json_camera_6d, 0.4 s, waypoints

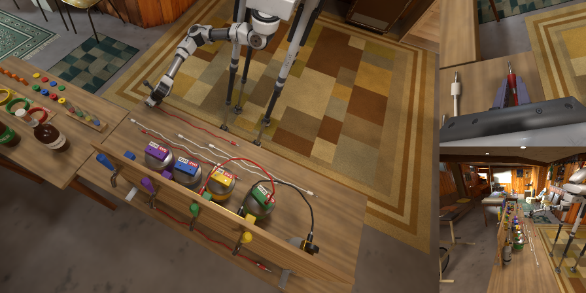R -425 -262 1310, -56 14 81, 43 -79 44, 16. Base. Camera 1085, 5 -47 -88
{"arm": {"position": [-0.425, -0.262, 1.310], "rotation": [-0.705, -0.597, -0.383, 0.431, -0.789, 0.437], "gripper": 0.016}, "base": [0.000, 0.000, 0.000]}

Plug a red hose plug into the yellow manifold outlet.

{"arm": {"position": [-0.363, -0.255, 1.155], "rotation": [-0.741, -0.527, -0.417, 0.335, -0.827, 0.451], "gripper": 0.000}, "base": [0.000, 0.000, 0.000]}
